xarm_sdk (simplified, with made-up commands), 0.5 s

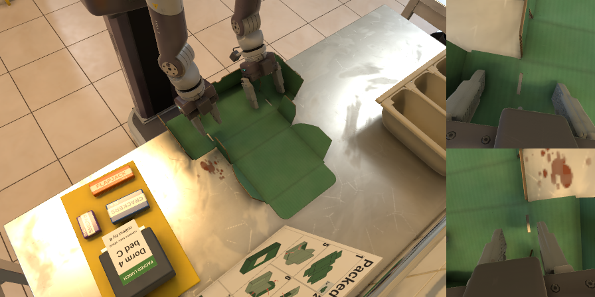R 458 -103 56, 32 16 -93, 4 -99 -16, 44. L 458 113 21, 60 0 -80, -1 -100 0, 93. Base. Camera 839 -371 776, -36 31 -88, 60 80 4
right.set_servo_cartesian([457.6, -102.7, 55.5, -170.5, -18.6, -0.5])
right.set_gripper_position(400)
left.set_servo_cartesian([458.1, 113.3, 20.5, 180.0, -37.2, -0.4])
left.set_gripper_position(844)
base.move(0.0, 0.0, 0.0)

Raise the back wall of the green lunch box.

right.set_servo_cartesian([470.6, -112.7, 57.4, -176.1, -26.0, -0.1])
left.set_servo_cartesian([456.4, 113.6, 8.3, 180.2, -37.3, -0.5])
left.set_gripper_position(850)
